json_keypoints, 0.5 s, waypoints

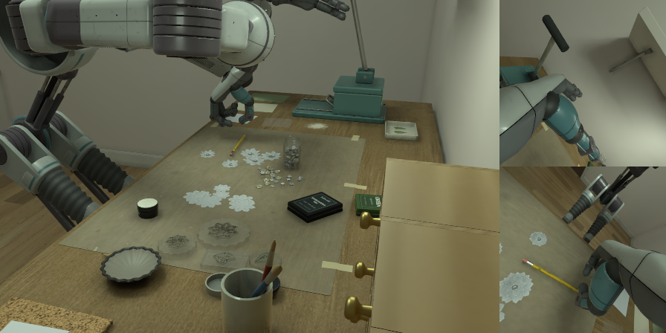R 477 73 43, 24 18 -95, -97 -2 -25, 8, tips 24 38 133, 26 79 135, 9 54 93. L 683 209 364, 62 -76 -20, -71 -65 26, 119, tips 21 13 152, 30 -130 154, 6 -130 154. Camera 885 -1115 451, -27 88 -39, 96 30 0
{"right": {"points": [448.3, 51.6, 157.9, 490.8, 73.2, 46.9, 463.7, 72.8, 39.9], "thumb": [24.1, 38.0, 133.1], "index": [26.5, 78.8, 135.4], "middle": [8.7, 54.0, 92.6]}, "left": {"points": [608.0, 299.6, 387.9, 633.6, 163.4, 382.4, 732.3, 254.3, 346.4], "thumb": [21.4, 13.5, 151.9], "index": [29.9, -129.6, 153.6], "middle": [5.8, -130.1, 154.5]}}

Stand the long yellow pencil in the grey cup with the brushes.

{"right": {"points": [482.9, 58.7, 146.1, 505.3, 64.9, 27.6, 477.6, 64.7, 25.6], "thumb": [24.1, 38.6, 133.1], "index": [26.5, 79.0, 134.7], "middle": [8.7, 54.1, 92.7]}, "left": {"points": [608.0, 299.6, 387.9, 633.6, 163.4, 382.4, 732.4, 254.3, 346.4]}}
